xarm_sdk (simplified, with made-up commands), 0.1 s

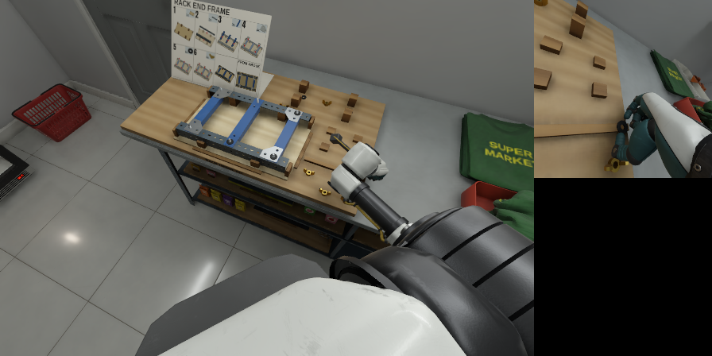R 311 -502 29, 0 0 -100, 17 -98 0, 16, tips 17 25 106, 17 69 108, 6 44 74, -10 41 66, -21 39 60. Base. Head -26 57. Camera 53 -36 709, 48 -23 -84, -44 -90 0
arm.set_servo_cartesian([311.2, -501.9, 29.2, -179.8, -0.1, 10.0])
arm.set_gripper_position(144)
arm.move_thumb(17.0, 25.0, 106.4)
arm.move_index(17.0, 68.9, 107.5)
arm.move_middle(6.5, 43.5, 74.0)
arm.move_ring(-9.8, 40.5, 65.7)
arm.move_little(-21.4, 39.2, 59.6)
base.move(0.0, 0.0, 0.0)
head.move(-25.9, 57.3)

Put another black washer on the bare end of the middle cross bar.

arm.set_servo_cartesian([311.5, -502.1, 28.6, -179.8, -0.1, 10.0])
arm.set_gripper_position(128)
arm.move_thumb(17.5, 27.4, 106.4)
arm.move_index(17.4, 66.4, 107.5)
arm.move_middle(6.5, 43.4, 73.6)
arm.move_ring(-9.9, 40.6, 65.2)
arm.move_little(-21.3, 39.5, 59.3)
